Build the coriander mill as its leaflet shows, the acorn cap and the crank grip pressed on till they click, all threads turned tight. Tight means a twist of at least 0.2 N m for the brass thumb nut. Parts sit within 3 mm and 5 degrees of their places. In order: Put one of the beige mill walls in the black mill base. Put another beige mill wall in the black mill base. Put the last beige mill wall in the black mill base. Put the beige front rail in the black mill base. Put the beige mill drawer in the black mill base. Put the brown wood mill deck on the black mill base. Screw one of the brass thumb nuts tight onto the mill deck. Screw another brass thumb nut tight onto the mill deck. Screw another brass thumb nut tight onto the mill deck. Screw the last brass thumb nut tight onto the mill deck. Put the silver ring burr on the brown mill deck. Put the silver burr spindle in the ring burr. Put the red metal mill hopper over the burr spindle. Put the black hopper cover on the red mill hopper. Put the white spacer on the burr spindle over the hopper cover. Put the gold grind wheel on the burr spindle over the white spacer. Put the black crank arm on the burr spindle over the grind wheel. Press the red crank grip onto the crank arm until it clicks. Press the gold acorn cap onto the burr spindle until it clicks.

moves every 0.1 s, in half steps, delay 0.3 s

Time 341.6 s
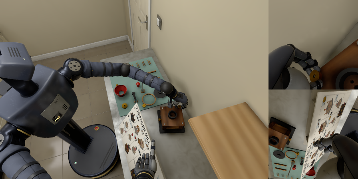C555 R510662287516524596491597477096t515488623i521606624m504606625r487607622l472604602e427650242 L563727371500600501400500510015t518469624i525439625m506438625r490459557l479459552e474686421

L500498497500538500500
L501498498499536502500t496468486i498517493r499499499
L501498498499536502500
L500498497498534499500t494468485
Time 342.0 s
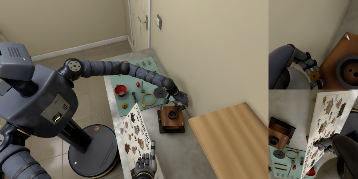C555 R510662287516524596491597477096t515488623i521606624m504606625r487607622l472604602e427650242 L563727371501600501407500537014t520468624i523438625m504439625r490458556l478458551e473685424

L500498497498530499500
L501498498500528500500
L501498498500528500500t492468485r500499500
L501498498500524500500
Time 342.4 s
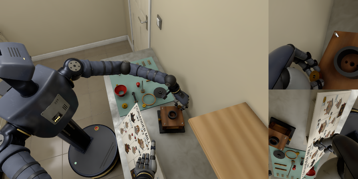C555 R510662287516524596491597477096t515488623i521606624m504606625r487607622l472604602e427650242 L563727371501600500420501560014t521468624i525440625m504440624r490458556l478458551e474684424

L503498500500522500500i497512495
L503498502500520500500t491469486i497511496
L503498502500518500500
L504498501500518500500t489469486m502514493
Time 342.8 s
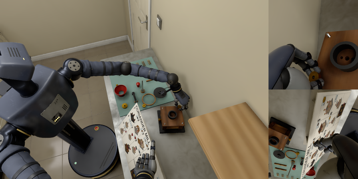C555 R510662287516524596491597477096t515488623i521606624m504606625r487607622l472604602e427650242 L562727371500600500432500574012t521468624i525442624m504440624r490457556l478458551e475683422

L504498501502520501500
L504498501501518498500t488469485
L503500502501512498500
Lt487468485m500514494
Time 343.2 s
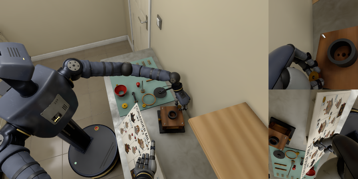C555 R510662287516524596491597477096t515488623i521606624m504606625r487607622l472604602e427650242 L562727371500600500443501582012t521468624i524442624m505440625r490457556l478458551e477682419

hold
hold
L502502501500500500500
hold
